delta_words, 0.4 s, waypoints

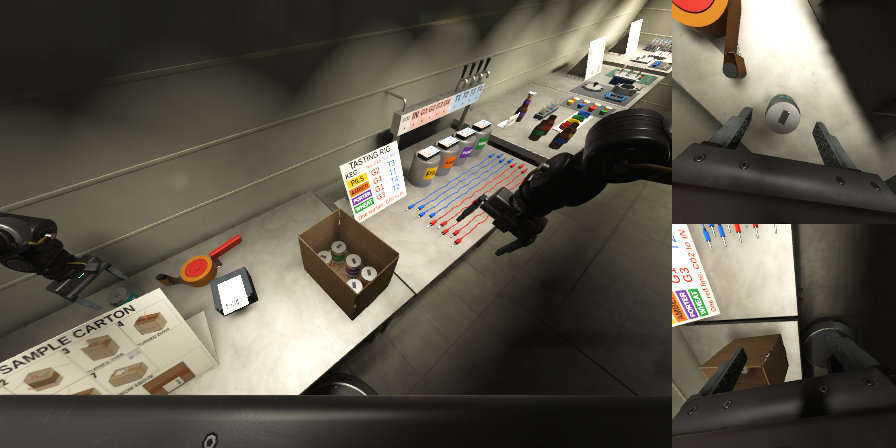R 369 453 347, -16 97 18, 66 24 -71, 110. L -699 664 286, 14 99 -4, -27 0 -96, 85. Base. Head 0 50. Camera 785, 0 77 64, 100 0 0

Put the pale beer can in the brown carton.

R right 0 tipaway 0 open 1 L down 57 near 2 close 32 B500500500 E499500
